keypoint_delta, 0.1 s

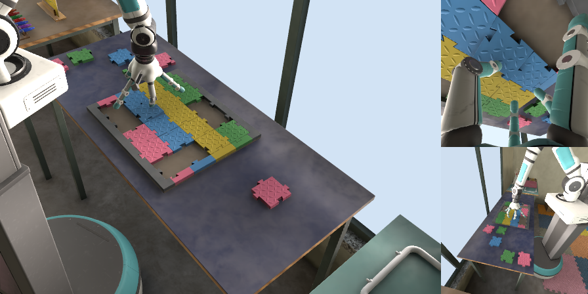R -215 882 1148, -7 99 13, -42 -15 89, 81, tips 0 -49 147, 112 -37 130, 29 39 147, -29 39 147, -111 -36 131. Base. Camera 938, 2 70 71, 100 -3 0

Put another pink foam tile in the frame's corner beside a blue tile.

R499507500499499504504500497t500500500i502499499m500500500r500500500l497499497
